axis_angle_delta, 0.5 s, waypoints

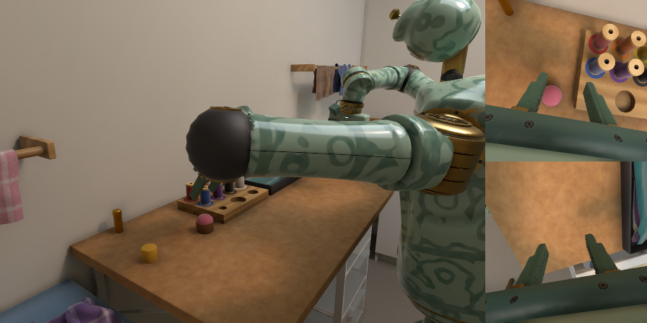R 387 -205 1002, 14 1 -99, 99 -1 14, 55. L 574 232 958, 58 -1 -82, -2 -100 0, 54. Base. Camera 48 774 1238, 58 -77 -26, -80 -60 -1

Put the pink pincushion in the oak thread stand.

right position: 0.1 0.0 0.0; rotation: -0.29 -0.95 -0.10 0.3
left position: -1.5 1.6 -3.4; rotation: 0.14 -0.93 -0.33 0.1
base: 0.0 0.1 0.0
